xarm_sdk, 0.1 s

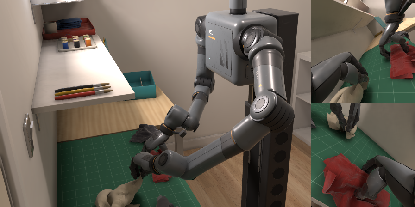R 406 -12 799, -1 -1 -100, 100 -4 -1, 51, tips 17 10 124, 26 78 124, 6 77 125, -15 74 121. L 501 133 859, 18 -40 -90, -40 81 -44, 0, tips 15 -40 125, 24 -51 125, 6 -51 126, -13 -47 121. Base. Camera 732 1206 1581, -25 -89 -38, -95 29 -6
right.set_servo_cartesian([406.0, -11.8, 799.3, -179.7, 0.5, 87.7])
right.set_gripper_position(454)
right.move_thumb(16.9, 9.6, 123.6)
right.move_index(26.3, 77.6, 124.4)
right.move_middle(5.6, 77.2, 124.5)
right.move_ring(-15.0, 74.1, 121.5)
left.set_servo_cartesian([501.3, 133.2, 858.6, -153.9, -0.7, -154.0])
left.set_gripper_position(0)
left.move_thumb(15.1, -39.7, 124.5)
left.move_index(23.8, -50.5, 125.0)
left.move_middle(5.6, -51.1, 126.2)
left.move_ring(-12.6, -47.4, 121.4)
base.move(0.0, 0.0, 0.0)

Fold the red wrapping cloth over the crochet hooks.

right.set_servo_cartesian([406.1, -11.7, 801.2, -179.7, 0.4, 87.7])
right.set_gripper_position(263)
right.move_thumb(17.9, 25.0, 122.5)
right.move_index(25.4, 71.2, 123.6)
right.move_middle(5.6, 71.8, 123.5)
right.move_ring(-15.1, 72.0, 121.0)
left.set_servo_cartesian([501.4, 133.2, 858.6, -154.0, -0.8, -154.1])
left.move_thumb(19.2, -63.9, 115.3)
left.move_index(22.9, -37.5, 119.5)
left.move_middle(5.6, -41.4, 121.1)
left.move_ring(-12.1, -47.4, 121.3)
